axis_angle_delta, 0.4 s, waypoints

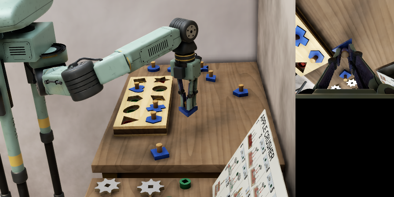R 699 -41 109, 1 0 -100, 88 -47 1, 17. Base. Camera 830 -1421 751, -17 90 -41, 99 15 -8

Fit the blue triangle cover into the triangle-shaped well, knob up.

position: -16.4 0.4 1.7; rotation: 0.00 0.02 -1.00 22.7; gripper: 0.0
base: 0.0 0.0 0.0
